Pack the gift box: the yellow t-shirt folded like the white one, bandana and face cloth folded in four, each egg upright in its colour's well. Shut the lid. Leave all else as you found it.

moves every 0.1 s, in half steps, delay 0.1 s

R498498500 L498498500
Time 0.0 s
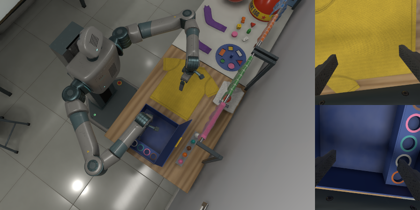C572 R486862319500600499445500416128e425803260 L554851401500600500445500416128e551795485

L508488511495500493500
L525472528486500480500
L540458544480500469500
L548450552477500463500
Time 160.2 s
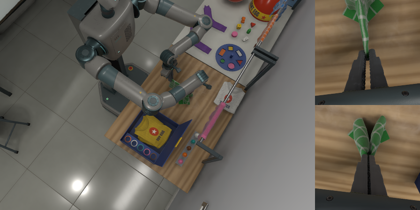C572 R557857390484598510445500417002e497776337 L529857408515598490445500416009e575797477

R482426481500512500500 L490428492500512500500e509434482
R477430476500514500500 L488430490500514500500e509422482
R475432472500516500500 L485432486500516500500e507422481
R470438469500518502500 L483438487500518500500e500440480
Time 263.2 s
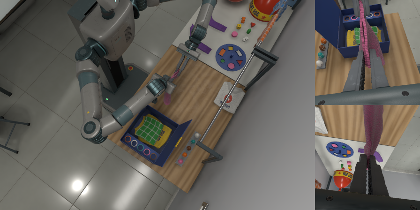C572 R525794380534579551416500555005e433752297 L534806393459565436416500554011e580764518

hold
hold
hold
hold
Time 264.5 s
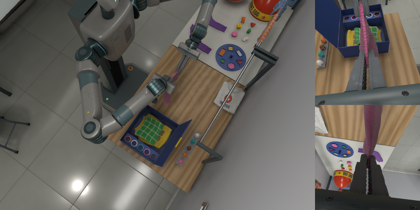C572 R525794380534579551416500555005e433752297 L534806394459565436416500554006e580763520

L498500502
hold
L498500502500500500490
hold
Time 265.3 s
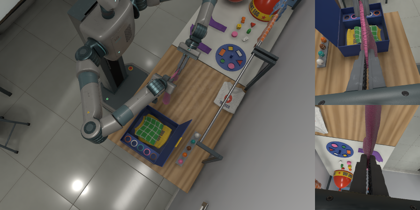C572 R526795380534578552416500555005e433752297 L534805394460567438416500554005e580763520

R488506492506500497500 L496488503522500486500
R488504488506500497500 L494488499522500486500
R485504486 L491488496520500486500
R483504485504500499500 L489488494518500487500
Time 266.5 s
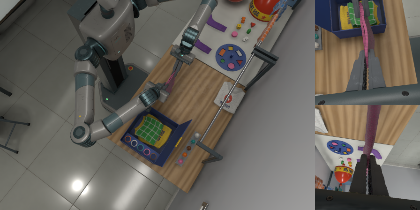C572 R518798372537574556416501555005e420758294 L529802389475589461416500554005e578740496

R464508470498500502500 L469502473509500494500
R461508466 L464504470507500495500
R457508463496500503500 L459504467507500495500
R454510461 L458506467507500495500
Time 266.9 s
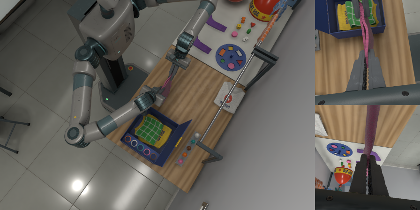C572 R512800367537574556416500555005e412760293 L523803384478591465416500554005e576736485

R452510460497500505500e449506501 L455504465
R452510458e443502502 L455506463506500497500
R450510458497500505500e446502504 L453506462504500497500
R450508458 L454506461
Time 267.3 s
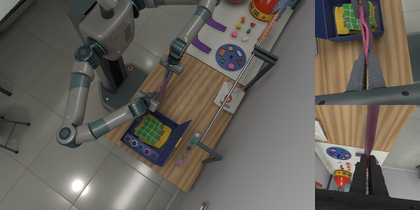C572 R505802360536575555416500555005e403762293 L516804377480593469416500554005e572733473

R449508456496500503500 L454504459502500498500e472490436
R449506456 L452504460e473492438
R449506456496498503500 L452504460e471494438
R449506456 L450504460e473498442
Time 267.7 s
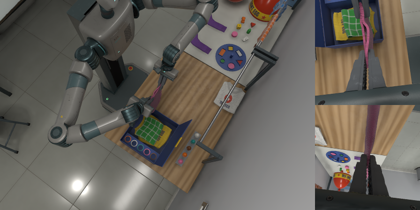C572 R497803353536576554417500555005e392763294 L508805369481593470416500554005e567731462

R449506454496500503500 L450506460e471500440
R449506452496500503500 L450504458e469502441
R447506453 L449504456e467502439
R444506451497500505500 L447504455e465504439
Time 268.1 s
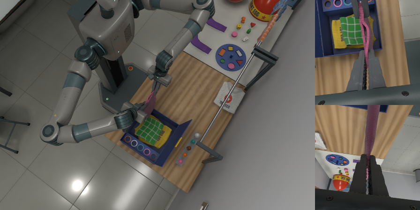C572 R488804345535577554416501555005e382765296 L499807362481593470416500554005e562730452

R444504449 L447504453e460504438
R442504447 L445504453e458506438
R442504447496500503500 L444504451e457506439
R440504448 L443502451e455506439
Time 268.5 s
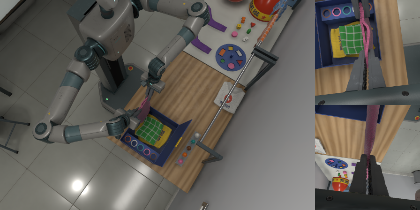C572 R479806336535577553416500555005e373766299 L490808353481593470416500554005e555730441

R442504449 L445502453e455508441
R457502465496500503500 L460500469e466506459
hold
R493498495
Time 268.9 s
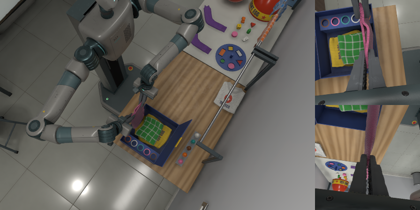C572 R471807328535578552416500555005e364767303 L482808345481593470416500554005e548731432

hold
hold
hold
hold
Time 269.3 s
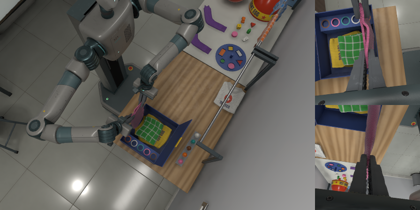C572 R471806328534578552416500555005e364767303 L482808345481593470416500554005e547731431

hold
hold
hold
hold
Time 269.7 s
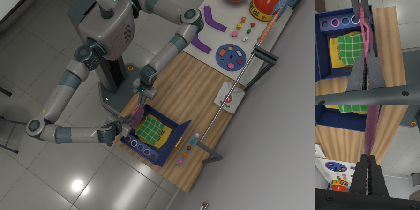C572 R470806328534578552416500555005e364767303 L481808345481593470416500554005e547731431

hold
hold
hold
hold
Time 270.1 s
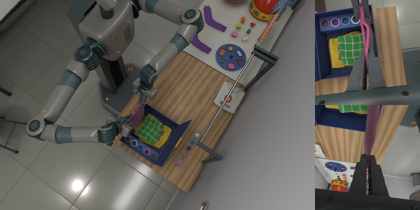C572 R471806328534578552416500555005e364767303 L481808345481593470416500554005e547731431

hold
R498500500 L501500504
R498514500498500498500 L503512504498500498500
R500528500495500497500 L503528504497500494500
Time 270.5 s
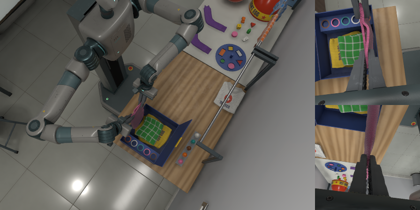C572 R471807328534578552416500555005e364767303 L481809345481593470416500554005e547731431

R502540500493500493500 L505538503495500493500
R504544497492500491500 L507542503494500489500
R506544497492500491500 L511544502494500489500
R507544495492500491500 L510544500494500489500
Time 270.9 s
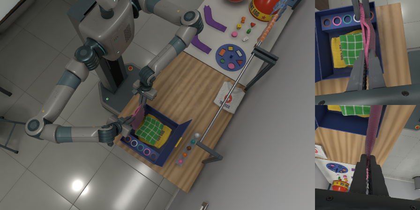C572 R471813328538578550416506554005e362768304 L482815344485593467416506554005e547732430

R509544494490500490500 L512544500492500489500e490504488
R511546494490500488500 L514544499492500487500
R511546492490502488500 L514544499491502485500
R513546492489502486500 L516544497491502485500
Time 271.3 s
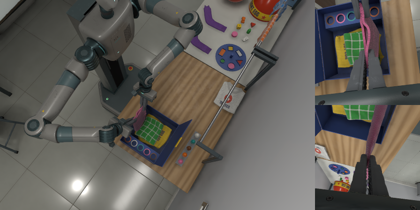C572 R473821327542578547417513554005e360769305 L484823344491592463417513554005e545733429

R514544489489502486500 L517542495491500485500
R516540489490500488500 L521540494491500485500
R520538486490500488500 L523538492492500487500
R525534483490500488500 L527534489492500487500
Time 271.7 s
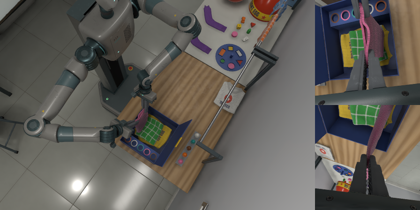C572 R476829325549576543418522553005e359770306 L487831342498591458419523553005e544735426

R529532481490502488500 L532532486492500487500
R533528478490502490500 L536528483492500487500e494514489
R534528476490502492500 L537528481494500489500
R534528476492500491500 L537526481494500491500
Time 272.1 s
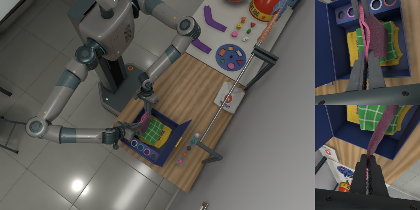C572 R481834322554575539420530552005e361771305 L493836338504589454420531552005e543738424

R532528476493500493500 L536526483497498492500
R532528476493502495500 L536526483497498492500
R531526478493502495500 L534528484497500494500
R531526478493502497500 L532528484497500494500
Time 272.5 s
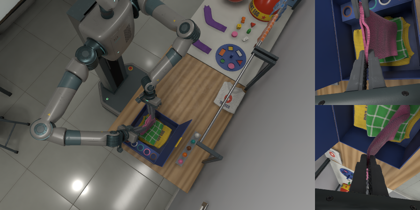C572 R487839318557574537421534551005e365772302 L499841335508587452421535551005e543741423

R529528479493502497500 L532528486
R529528481 L530528486
R527528481e536504487 L532528486e503524495
R527528481496502501500 L530528486e501524494
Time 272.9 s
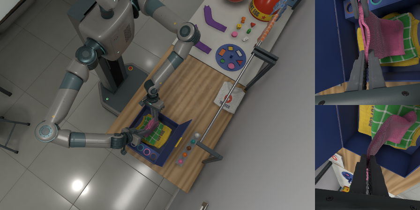C572 R492844315558574535422537551005e370774300 L503845332509587451422537551005e544745423

R527528481494502501500 L528528487e501524494
R525528481 L528528489
R525528483 L528526489
R523526484496502501500 L527526489
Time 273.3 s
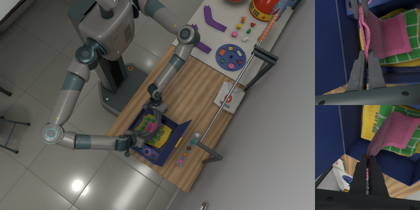C572 R497849311558574534422537551005e376775298 L509851328509587451422537551005e545749422

R522526484 L525526491
R520524484 L523524492e508538501
R518524487 L521524492e510550500
R516522487 L521522492e513552504
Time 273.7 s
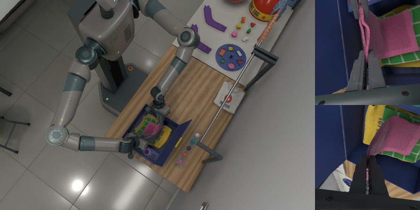C572 R501854309557575534422537551005e381776297 L512856325509587451422537551005e546754422

R516522489 L519522495e509540503
R514520489 L517520495
R509512492
L506506501
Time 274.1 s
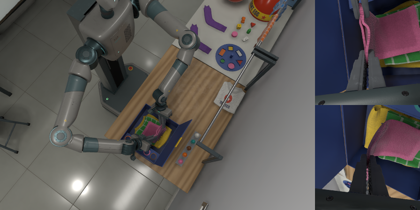C572 R504858307557575533422537551005e385778296 L516860324509587451422537551005e547760422

hold
L501498506500500498500
hold
hold
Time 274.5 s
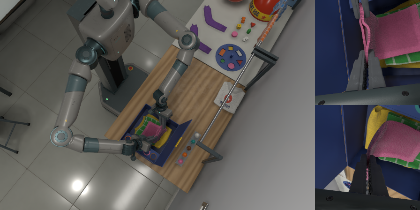C572 R504858307557575533422537551005e386778296 L516860323509587451422537551005e547761422

R492506501 L494506509
R487514504 L486514513
R479522508496502503500 L480522514
R477524508 L478524514
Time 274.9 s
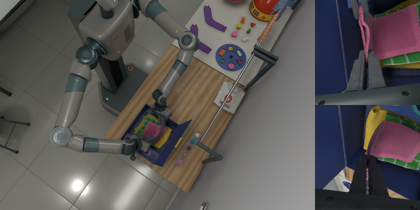C572 R503860307557575533422537551005e385779296 L515862324510587451422537551005e547762422

R477526508 L477526516
R477526508 L477526518500500500500
R475528509496502503500 L475528519500500502500
R473530511497502505500 L475530519
